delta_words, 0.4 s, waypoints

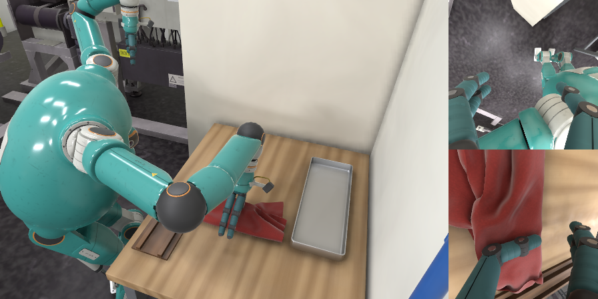R 36 695 605, -15 91 -38, -32 -40 -86, 46, tips 0 16 128, 12 80 144, -12 80 144. L -345 482 1230, -9 99 -3, 25 -1 -97, 106, tips 0 62 145, 12 -61 146, -12 -61 146. Base. Camera 1583, 1 60 80, 100 -1 0

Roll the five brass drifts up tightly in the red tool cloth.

R right 12 down 2 away 28 tipaway 0 open 2t500497501i500500500m500500500 L right 1 open 1t500501500i500501500m500500500 B500500500
